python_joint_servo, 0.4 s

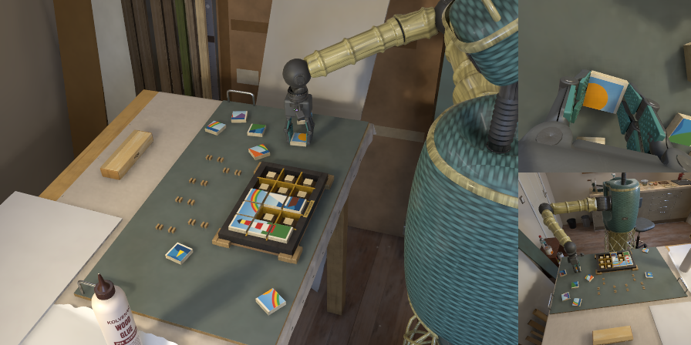R joints 116 75 51 112 -89 -75 -63, 627 -491 956, 0 0 -100, 99 12 0, 51. Torso joints 715. Base. Camera 86 961 2073, 34 -70 -63, -92 -38 -8
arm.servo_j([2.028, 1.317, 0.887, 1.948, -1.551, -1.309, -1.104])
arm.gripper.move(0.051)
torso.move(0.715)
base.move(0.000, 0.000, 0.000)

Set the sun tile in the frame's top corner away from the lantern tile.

arm.servo_j([2.046, 1.315, 0.891, 1.954, -1.539, -1.327, -1.073])
arm.gripper.move(0.046)
